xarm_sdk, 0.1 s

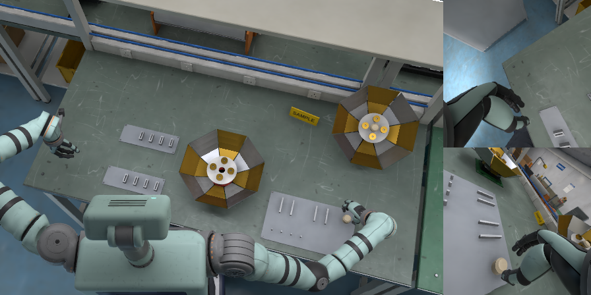R 237 -661 69, 0 0 -100, 91 42 0, 38, tips 12 14 105, 20 65 106, 5 65 105. L 428 320 217, -1 -59 -80, 15 -80 59, 16, tips 13 -25 105, 20 -54 105, 6 -54 106. Base. Camera -234 -222 1718, 41 1 -91, 0 -100 -1
right.set_servo_cartesian([237.2, -660.7, 68.6, 179.8, 0.0, 114.7])
right.set_gripper_position(404)
right.move_thumb(12.2, 13.8, 104.6)
right.move_index(19.8, 64.6, 105.7)
right.move_middle(5.2, 64.8, 105.3)
left.set_servo_cartesian([428.5, 319.5, 217.3, 143.9, 5.7, 6.6])
left.set_gripper_position(174)
left.move_thumb(12.6, -24.9, 104.7)
left.move_index(20.3, -53.9, 105.4)
left.move_middle(5.6, -54.1, 105.7)
base.move(0.0, 0.0, 0.0)

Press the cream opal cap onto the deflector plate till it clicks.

right.set_servo_cartesian([237.8, -661.0, 64.7, 179.8, 0.0, 114.7])
right.set_gripper_position(406)
right.move_thumb(12.4, 13.5, 104.6)
right.move_index(19.7, 64.6, 105.7)
right.move_middle(5.2, 64.9, 105.3)
left.set_servo_cartesian([428.6, 319.2, 217.3, 143.9, 5.7, 6.6])
left.set_gripper_position(177)
left.move_thumb(12.7, -24.7, 104.7)
left.move_index(20.2, -53.1, 105.4)
left.move_middle(5.5, -53.7, 105.7)
